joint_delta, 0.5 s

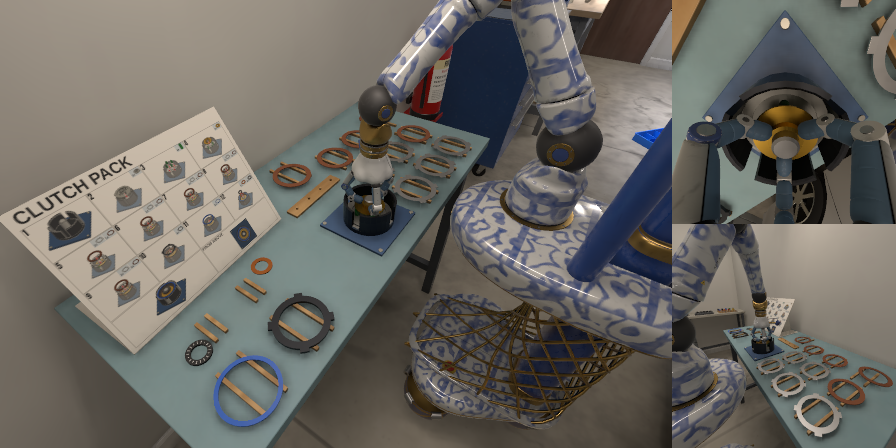R joints 5 28 45 119 -29 44 -138, 391 210 52, 0 0 -100, -96 -27 0, 32, tips 0 -23 131, 22 12 131, -21 12 131. Torso joints 520. Base. Camera 82 780 604, 42 -59 -69, -81 -58 0

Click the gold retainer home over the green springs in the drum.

R503497504497504505496505t500497500i503502500m497502500 B500500500
